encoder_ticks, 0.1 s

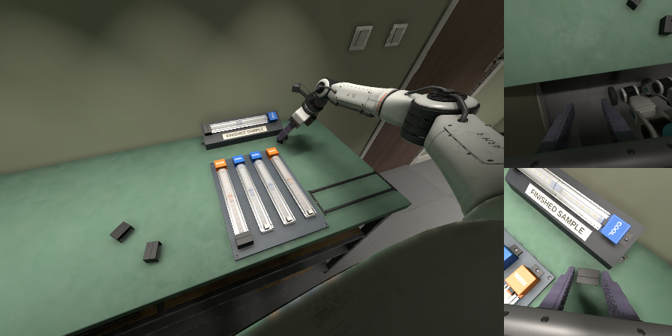R joints 83 48 -97 47 -67 53 -37, 678 -426 40, 44 23 -87, 47 -88 0, 53. L joints 104 101 -89 134 99 -103 29, 265 400 153, 0 0 -100, -9 -100 0, 53. Torso joints 387. Base. Head -24 46. Camera 143 -33 497, 63 -29 -72, -41 -91 0
2995,2595,947,2578,1285,2652,1622,53,3234,3194,1038,3577,3172,880,2382,53,387,0,0,2048,1771,2571

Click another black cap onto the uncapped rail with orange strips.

2979,2589,951,2569,1289,2639,1612,53,3234,3194,1038,3577,3172,880,2382,53,387,0,0,2048,1772,2571
